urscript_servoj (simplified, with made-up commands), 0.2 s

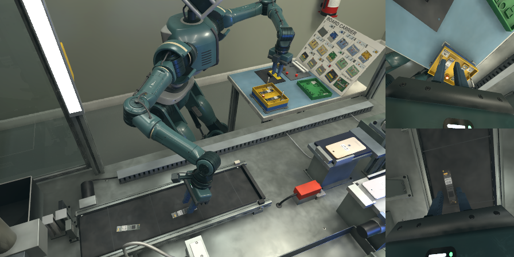R joints 102 89 -115 82 -104 90 127, 318 -647 35, -23 -25 -94, -74 67 0, 32. L joints 102 49 -101 113 97 -85 -49, 417 193 109, 0 0 -100, 93 -38 0, 21. Torso joints 345. Base. Camera 555 -1099 894, -31 65 -69, 90 43 -1
right: servoj([1.7887, 1.5461, -2.0005, 1.4267, -1.8164, 1.5710, 2.2106])
right: rq_move(181)
left: servoj([1.7887, 0.8610, -1.7610, 1.9782, 1.6925, -1.4885, -0.8565])
left: rq_move(207)
set_torso([0.345])
set_base([0.000, 0.000, 0.0000])

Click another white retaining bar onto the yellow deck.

right: servoj([1.7894, 1.5464, -2.0001, 1.4273, -1.8171, 1.5720, 2.2107])
left: servoj([1.8063, 0.9660, -1.7995, 1.9384, 1.6841, -1.4873, -0.8365])
set_base([0.000, 0.000, -0.0001])
